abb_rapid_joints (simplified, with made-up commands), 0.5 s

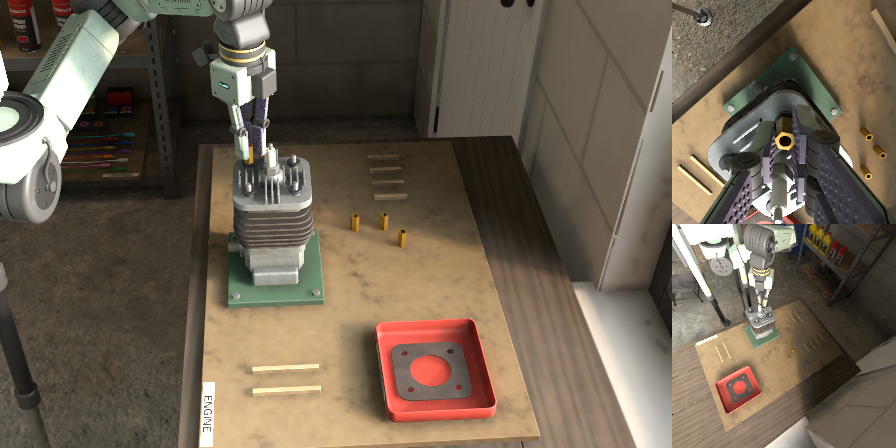R joints -75 104 56 120 59 110 164, 557 72 237, 0 -1 -100, 63 78 -1, 12. Torso joints 618. Base. Camera 593 -1036 1005, 7 76 -64, 100 -7 2
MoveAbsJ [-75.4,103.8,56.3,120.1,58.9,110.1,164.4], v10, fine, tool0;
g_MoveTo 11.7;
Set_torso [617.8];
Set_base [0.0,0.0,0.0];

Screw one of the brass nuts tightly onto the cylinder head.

MoveAbsJ [-81.1,112.1,60.3,120.2,55.0,101.6,125.7], v80, fine, tool0;
g_MoveTo 26.7;
